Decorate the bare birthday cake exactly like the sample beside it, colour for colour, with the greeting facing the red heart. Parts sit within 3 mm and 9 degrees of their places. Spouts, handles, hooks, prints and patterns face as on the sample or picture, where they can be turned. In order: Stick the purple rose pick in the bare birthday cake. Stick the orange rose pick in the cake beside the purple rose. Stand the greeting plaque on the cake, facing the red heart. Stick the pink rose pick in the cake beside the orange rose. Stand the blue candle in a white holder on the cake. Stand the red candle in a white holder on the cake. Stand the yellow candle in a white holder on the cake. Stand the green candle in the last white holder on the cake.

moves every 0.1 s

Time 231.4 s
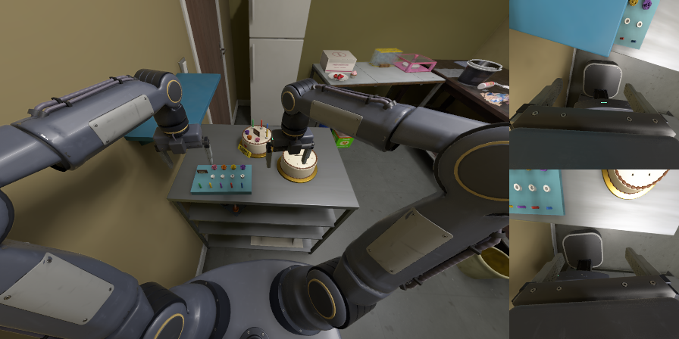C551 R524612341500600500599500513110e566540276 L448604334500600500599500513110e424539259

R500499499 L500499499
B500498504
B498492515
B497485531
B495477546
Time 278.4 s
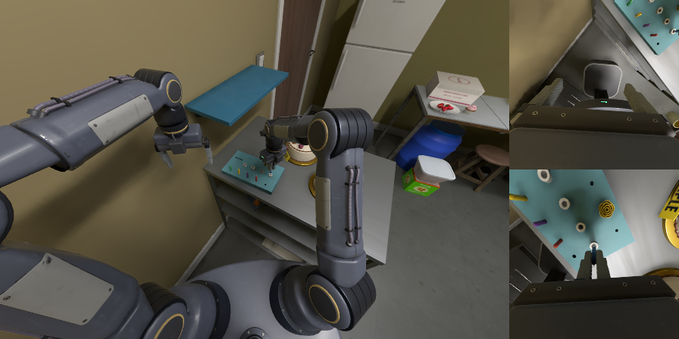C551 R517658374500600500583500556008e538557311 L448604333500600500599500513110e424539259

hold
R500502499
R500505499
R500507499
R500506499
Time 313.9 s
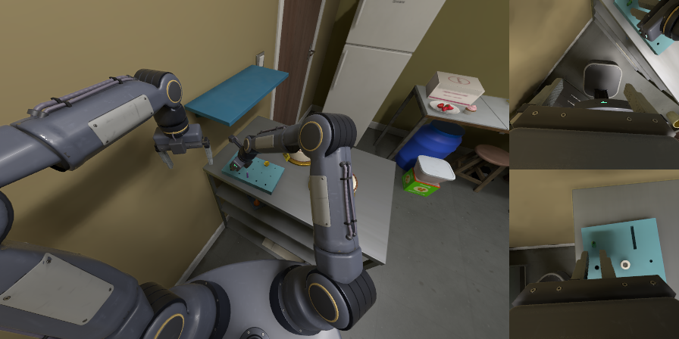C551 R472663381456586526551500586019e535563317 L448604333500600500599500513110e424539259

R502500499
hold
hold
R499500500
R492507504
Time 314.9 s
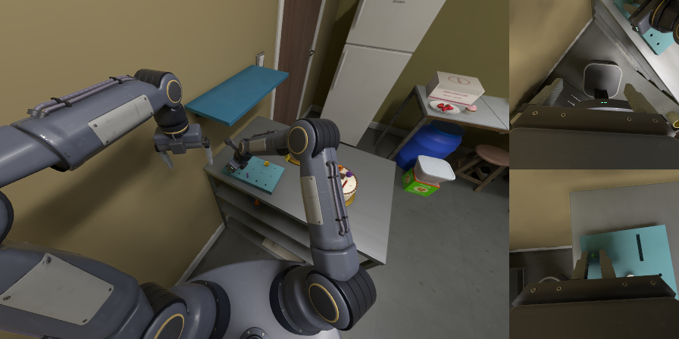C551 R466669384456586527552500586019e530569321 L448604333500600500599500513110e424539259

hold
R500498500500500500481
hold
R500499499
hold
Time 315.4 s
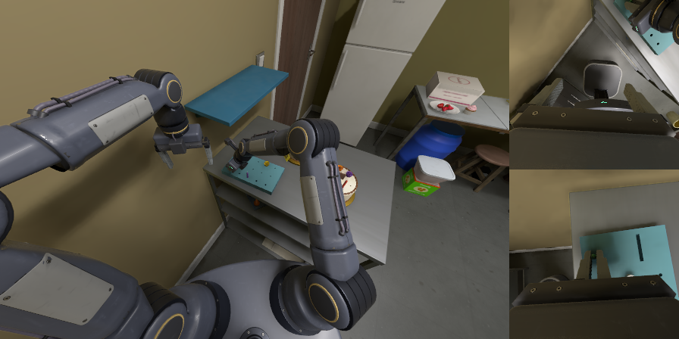C551 R466669384456586527552500586008e530569321 L448604333500600500599500513110e424539259

hold
hold
R501499499
R501495499
R501490499
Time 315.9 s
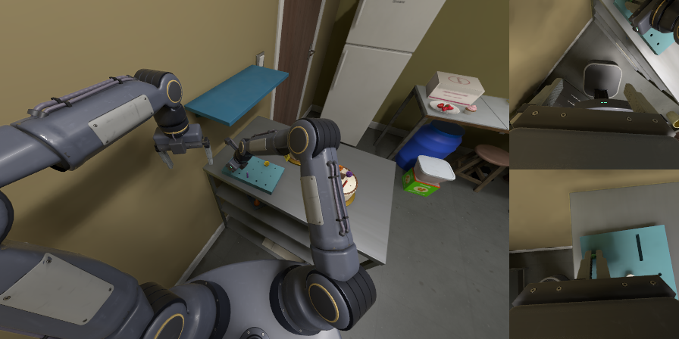C551 R467668384456586527552500586007e531568321 L448604333500600500599500513110e424539259

R500484499
R502480500
R512475505
R525473509
R537476514e524492496
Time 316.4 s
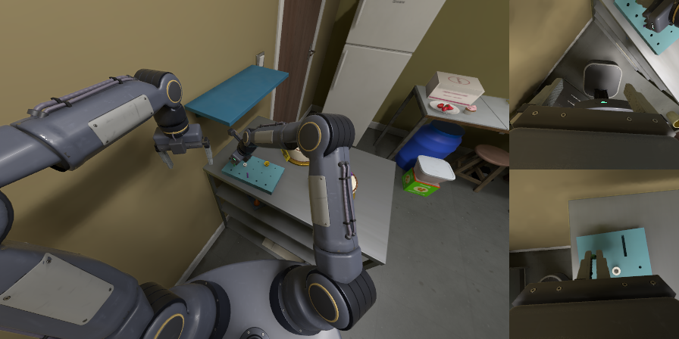C551 R473657387456586527552500586007e535563317 L448604333500600500599500513110e424539259

R542483516e525496499
R532498512
R517510506
R505511501
hold
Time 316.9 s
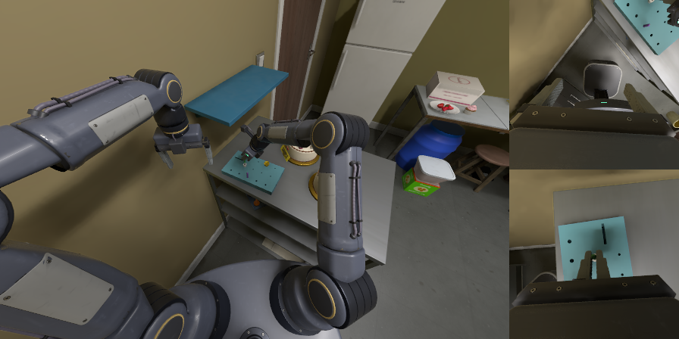C551 R484657391456586527552500586007e543564318 L448604333500600500599500513110e424539259

hold
R501499499
R501500499
R500503500
R499506500500499500500
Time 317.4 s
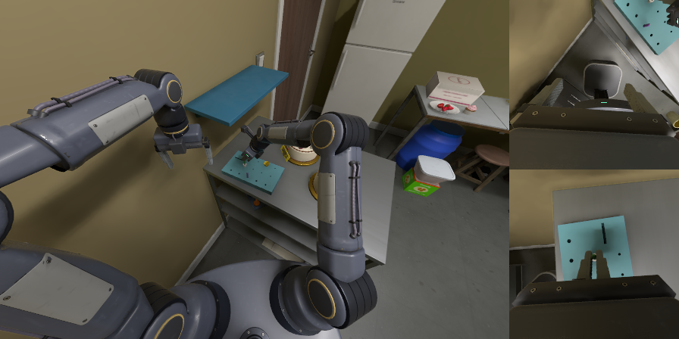C551 R484658391456586527552500586007e543564319 L448604333500600500599500513110e424539259

R500506500
R501505499
R500505499
R500506499
R500507499
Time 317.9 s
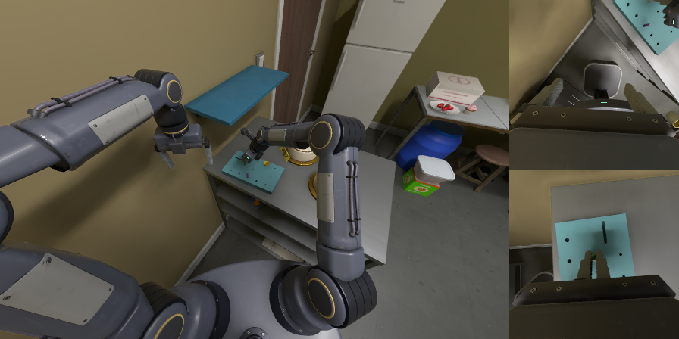C551 R484662391456586526551500586007e543566320 L448604333500600500599500513110e424539259

R500508499
R499510499
R498511500
R498512500
hold
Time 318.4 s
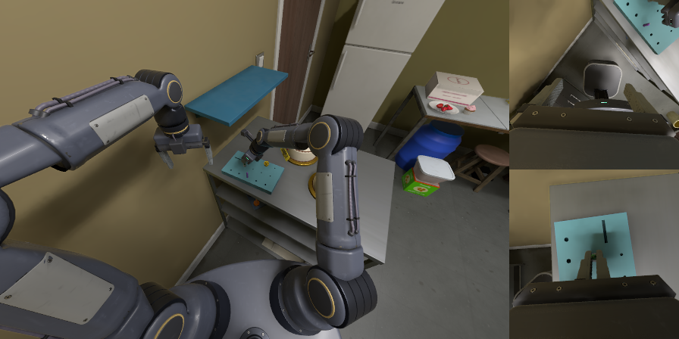C551 R483663392455585527551500586007e542567322 L448604334500600500599500513110e424539260

hold
hold
R500501499
R501492499
R501484499
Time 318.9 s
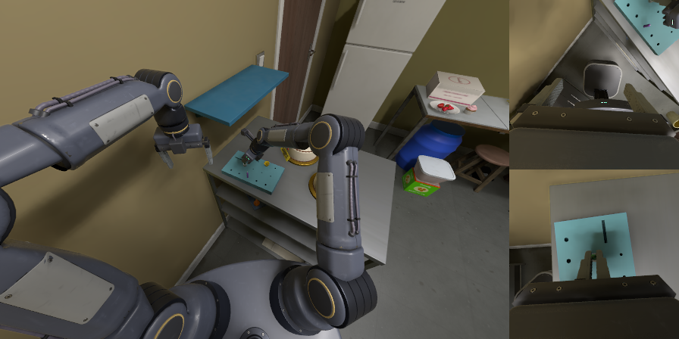C551 R484661391456586526551500586007e543567321 L448604334500600500599500513110e424539259

R502477498
R510473494
R521469491
R534467487
R542470485
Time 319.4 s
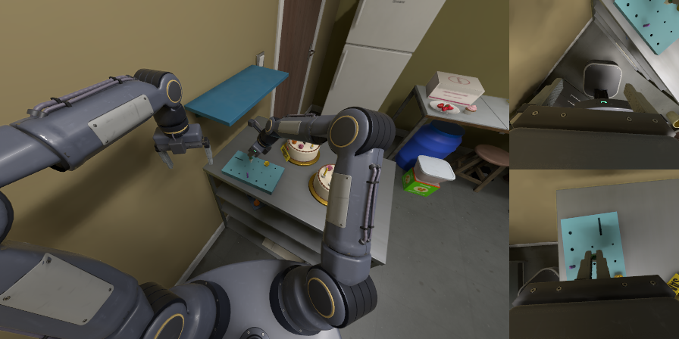C551 R494647388456586527551500586007e549558313 L448604333500600500599500513110e424539259

R547472483
R548475482
R549477482
R551478481
R552480481
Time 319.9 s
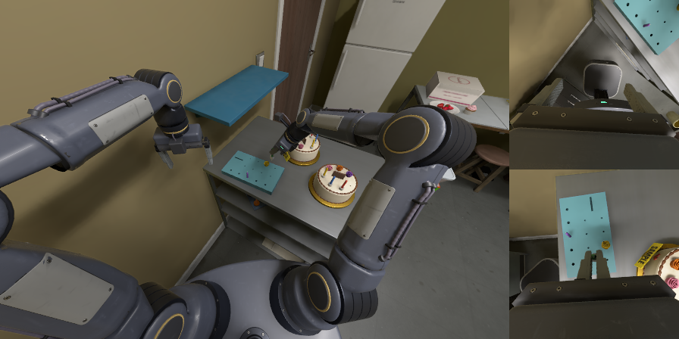C551 R519635379456586527551500586007e565550298 L448604333500600500599500513110e424539259

R551481481
R551483481
R551484481
R552485481
R552487481
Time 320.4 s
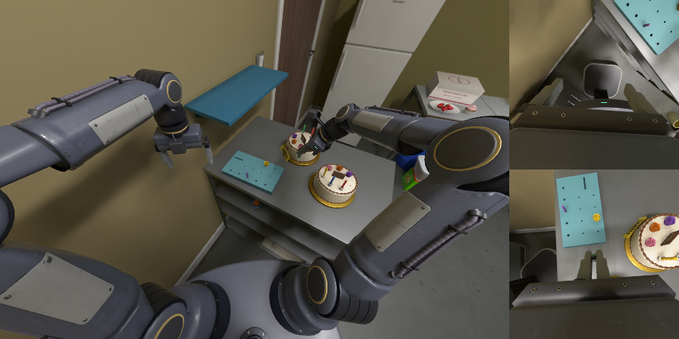C551 R545627370455586526551500586007e574545283 L448604334500600500599500513110e424539259

R553489481
R552490481
R552492481
R554494480
R554498480
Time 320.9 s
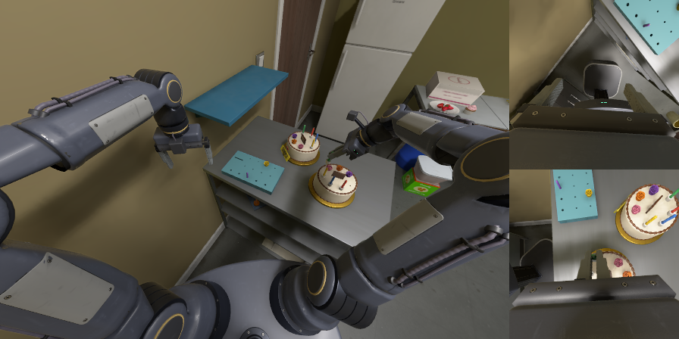C551 R573623360455585527551500586007e577544275 L448604334500600500599500513110e424539259

R553502480
R552510481
R548517482
R541527485
R532534488
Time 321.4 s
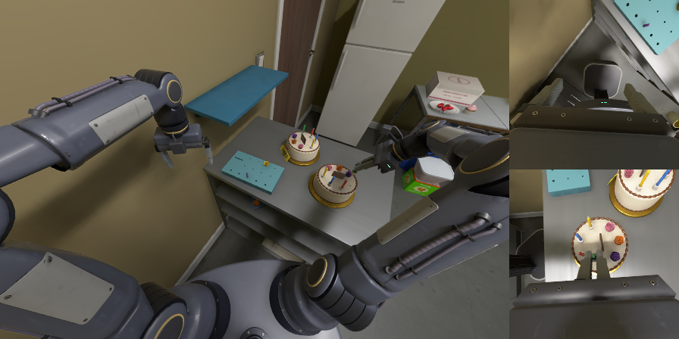C551 R597632352455585526551500586007e582547277 L448604334500600500599500513110e424539259

R517532493
R507525496
R500513498
hold
hold
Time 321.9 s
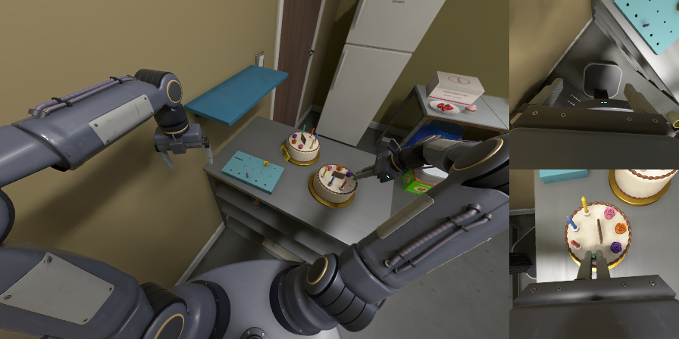C551 R600641351455586526551500586007e585551281 L448604334500600500599500513110e424539259

hold
hold
hold
R498499499
hold
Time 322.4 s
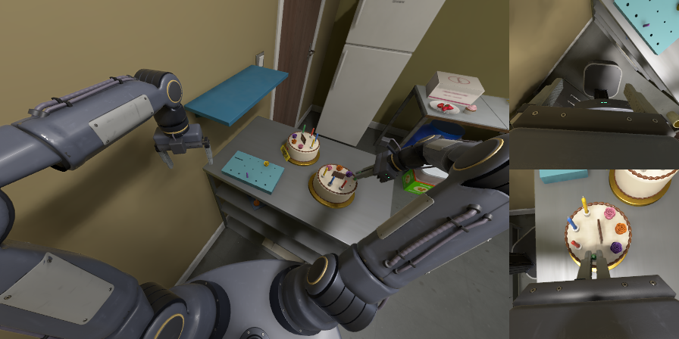C551 R600641351455586526551500586007e585550281 L448604334500600500599500513110e424539259

hold
hold
R499502499
R498506498
R498508498
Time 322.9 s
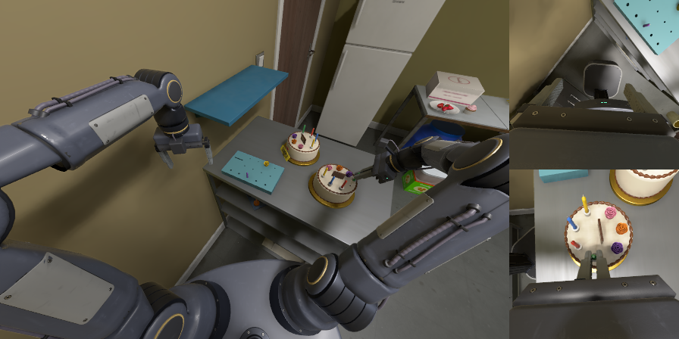C551 R599642351455586526551500586007e586551281 L448604334500600500599500513110e424539259

R499508498e499502505
R500509499
R499511499
R499513499
R499513499
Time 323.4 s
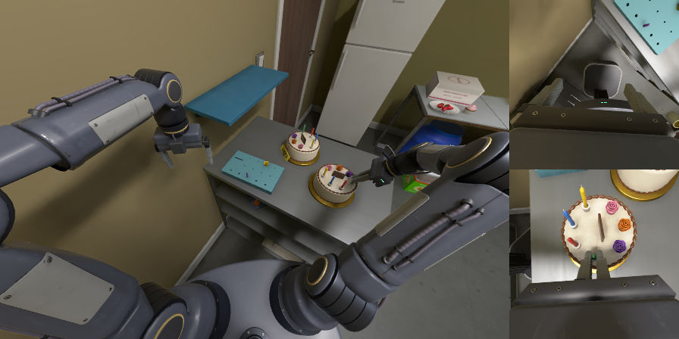C551 R600648351456586526551500586007e586552284 L448604334500600500599500513110e424539259

R498509499
hold
R498503499
hold
hold
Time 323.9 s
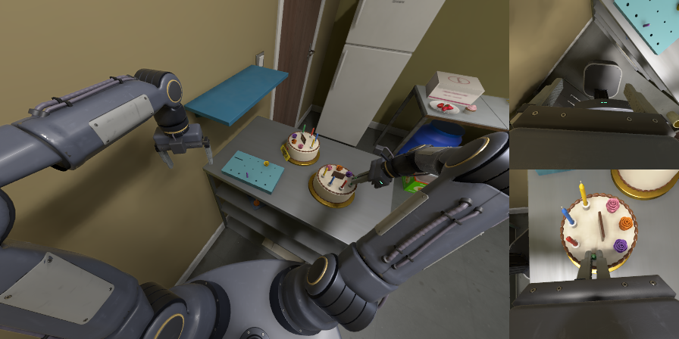C551 R600649350456586526551500586007e587553285 L448604334500600500599500513110e424539259

R499501500500500500512
hold
hold
hold
R499499498
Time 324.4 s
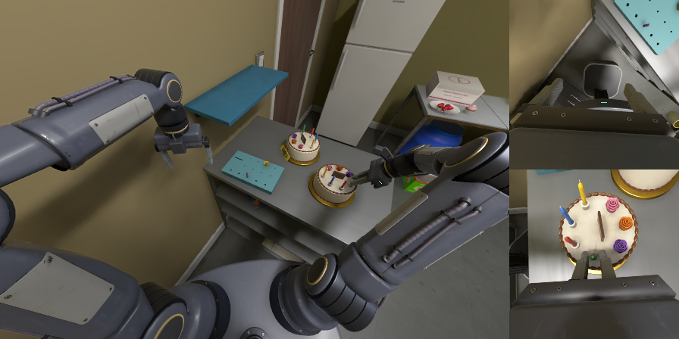C551 R600650351455586526551500586019e587553285 L448604334500600500599500513110e424539259

R503495496
R508490494
R512486492
R515483489
R518475486
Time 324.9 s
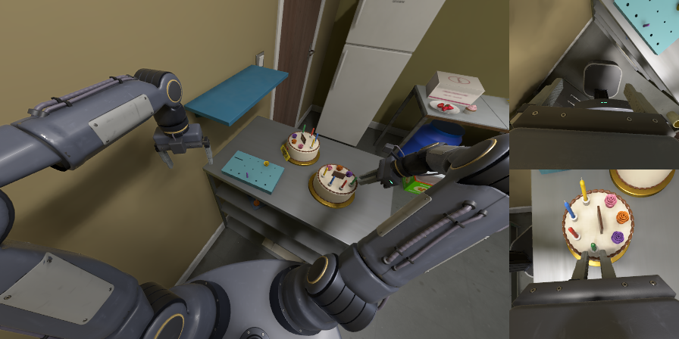C551 R605644347456586526551500586019e587552282 L448604334500600500599500513110e424539259

R520468483
R525462479
R529462475500500500540
R532465472500500500540
R532471472500500500540
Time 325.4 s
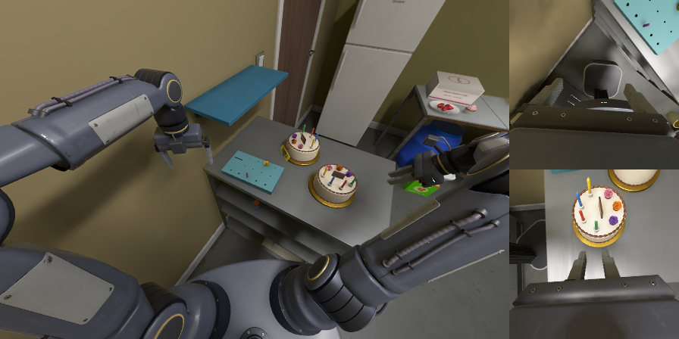C551 R619626336456586527551500586035e586549276 L448604334500600500599500513110e424539259

R523488480500500500540
R514502487500500500540
R505507494500500500540
R501502497500500500540
R499499499500500500530
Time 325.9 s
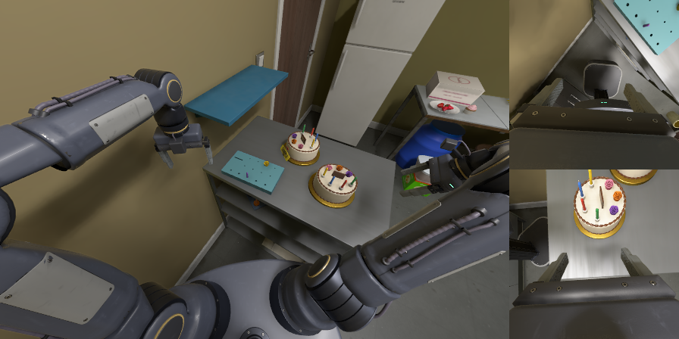C551 R625626331456586526551500586102e588550276 L448604334500600500599500513110e424539259

R499499499
hold
hold
hold
hold
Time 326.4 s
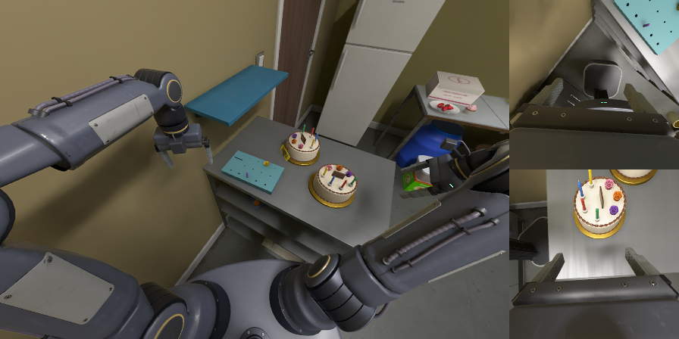C551 R625626331456586526551500586110e588550276 L448604334500600500599500513110e424539259

hold
hold
hold
hold
hold
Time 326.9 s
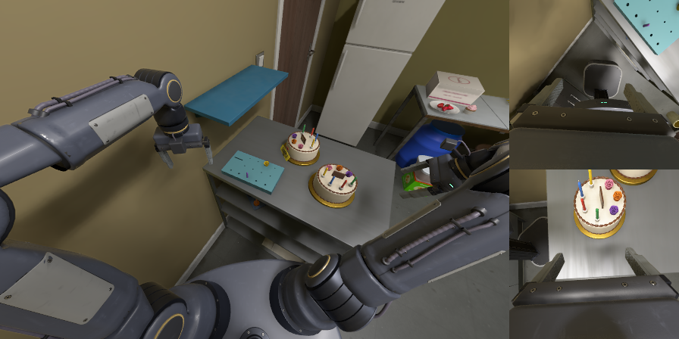C551 R625626331456586526551500586110e588550276 L448604334500600500599500513110e424539259

hold
hold
hold
hold
hold
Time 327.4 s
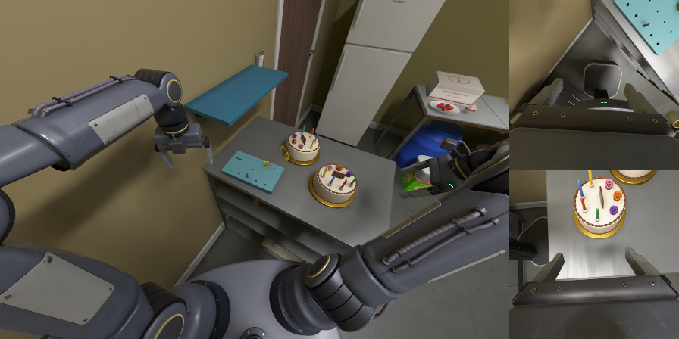C551 R625626331456586526551500586110e588550276 L448604334500600500599500513110e424539259

done
